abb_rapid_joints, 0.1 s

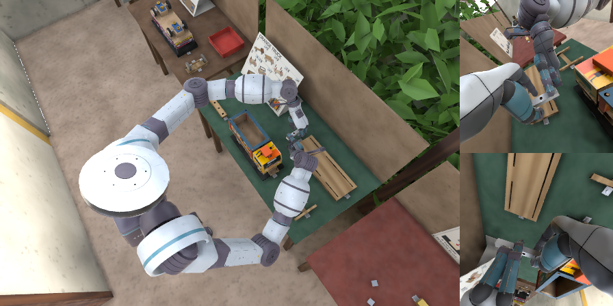R joints 46 17 -28 93 62 -80 139, 745 44 168, 25 96 -14, -4 -14 -99, 2, tips 21 41 153, 24 72 155, 9 55 79. L joints 84 29 -74 69 104 -67 -57, 795 52 181, 1 -3 -100, -3 100 -3, 20, tips 22 -30 153, 23 -86 155, 9 -54 91. Torso joints 543. Base. Camera 197 -449 1574, 16 39 -91, 84 -54 -9
T_ROB_R: MoveAbsJ [45.6,17.4,-27.7,92.8,61.8,-80.4,138.8], vmax, fine, tool0;
T_ROB_R: g_MoveTo 1.9;
T_ROB_R: Set_thumb [20.9,41.0,153.1];
T_ROB_R: Set_index [24.1,71.7,155.1];
T_ROB_R: Set_middle [9.0,54.9,79.2];
T_ROB_L: MoveAbsJ [84.2,29.4,-74.1,69.3,104.1,-66.7,-57.3], vmax, fine, tool0;
T_ROB_L: g_MoveTo 19.8;
T_ROB_L: Set_thumb [21.5,-29.9,152.8];
T_ROB_L: Set_index [22.6,-86.3,154.8];
T_ROB_L: Set_middle [8.9,-54.0,91.4];
Set_torso [543.0];
Set_base [0.0,0.0,0.0];

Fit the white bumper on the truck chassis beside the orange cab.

T_ROB_R: MoveAbsJ [45.5,17.4,-27.7,92.9,61.8,-80.4,138.8], vmax, fine, tool0;
T_ROB_R: g_MoveTo 0.5;
T_ROB_R: Set_thumb [22.4,54.7,149.2];
T_ROB_R: Set_index [26.0,57.4,150.3];
T_ROB_R: Set_middle [9.0,54.9,79.0];
T_ROB_L: MoveAbsJ [85.2,29.7,-73.6,70.1,104.2,-67.7,-56.1], vmax, fine, tool0;
T_ROB_L: g_MoveTo 20.4;
T_ROB_L: Set_thumb [21.7,-29.6,152.8];
T_ROB_L: Set_index [22.5,-86.4,154.8];
T_ROB_L: Set_middle [8.9,-54.1,93.2];
